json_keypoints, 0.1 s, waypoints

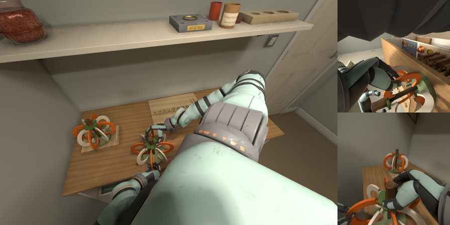R 273 -279 173, 1 66 -75, 100 2 2, 44, tips 13 11 104, 19 68 105, 4 67 105. L 206 -192 116, 52 -52 -68, 72 69 2, 1, tips 11 -30 105, 17 -43 105, 1 -43 105. Base. Head -57 49. Camera 34 -68 746, 36 -55 -76, -84 -55 0
{"right": {"points": [272.5, -357.8, 263.2, 241.4, -279.0, 172.3, 305.3, -278.0, 173.8], "thumb": [13.0, 11.3, 104.2], "index": [18.9, 68.2, 105.3], "middle": [3.5, 67.5, 105.2]}, "left": {"points": [143.5, -129.4, 197.2, 213.3, -184.8, 116.2, 197.9, -199.4, 115.7], "thumb": [11.3, -29.5, 104.7], "index": [17.0, -43.4, 104.6], "middle": [1.1, -43.3, 105.4]}, "base": [0.0, 0.0, 0.000], "head": [-0.994, 0.855]}

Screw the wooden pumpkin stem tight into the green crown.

{"right": {"points": [270.6, -332.8, 277.0, 239.7, -279.1, 169.4, 304.2, -277.1, 171.1], "thumb": [12.8, 11.3, 104.2], "index": [19.0, 68.7, 104.8], "middle": [3.2, 68.2, 104.8]}, "left": {"points": [143.0, -128.8, 195.8, 212.8, -185.1, 115.4, 198.5, -199.0, 115.2], "thumb": [14.0, -46.3, 98.7], "index": [17.3, -39.5, 103.6], "middle": [3.8, -33.5, 100.1]}, "base": [0.0, 0.1, 0.001], "head": [-0.984, 0.853]}
